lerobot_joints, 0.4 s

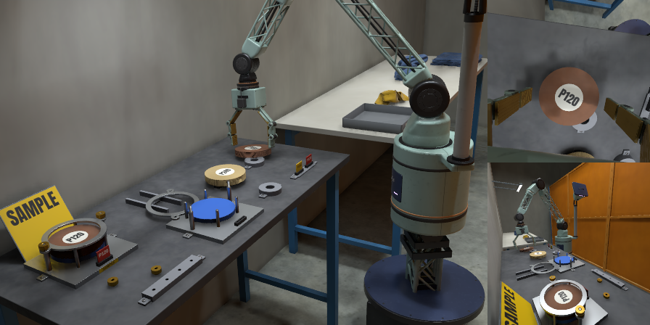R joints 16 35 113 13 35 -79, 694 -138 891, -1 14 -99, -79 60 10, 176. Torso joints 66. Base. Camera 736 1901 1619, 0 -93 -36, -100 2 -6
{"j1.pos": 15.5, "j2.pos": 34.8, "j3.pos": 113.5, "j4.pos": 13.2, "j5.pos": 35.3, "j6.pos": -79.2, "grip.pos": 100, "t1.pos": 66.3, "forward.pos": 0.0, "left.pos": 0.0, "turn_left.pos": 0.0}

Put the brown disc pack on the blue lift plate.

{"j1.pos": 15.3, "j2.pos": 35.5, "j3.pos": 113.9, "j4.pos": 13.3, "j5.pos": 34.0, "j6.pos": -79.3, "grip.pos": 100, "t1.pos": 66.3, "forward.pos": 0.0, "left.pos": 0.0, "turn_left.pos": 0.0}
